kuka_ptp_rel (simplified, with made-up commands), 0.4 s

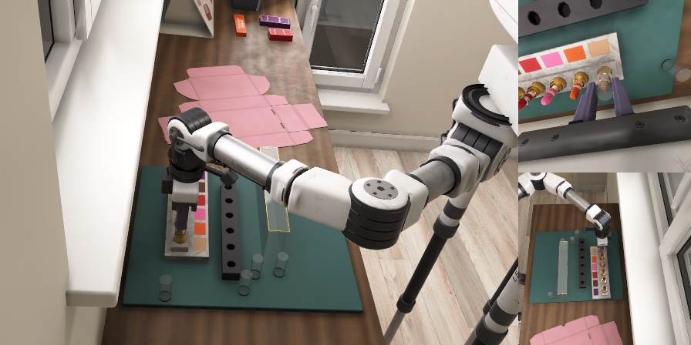R joints -47 96 95 91 85 84 135, 796 13 901, 2 0 -100, -1 100 0, 23. Torso joints 637. Base. Camera 803 848 1723, -14 -76 -63, -99 7 13

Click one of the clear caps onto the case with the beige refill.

PTP_REL {A1 -0.01, A2 -0.33, A3 0.34, A4 -0.01, A5 0.33, A6 -0.33, A7 0.02}
GRIP(0.0)
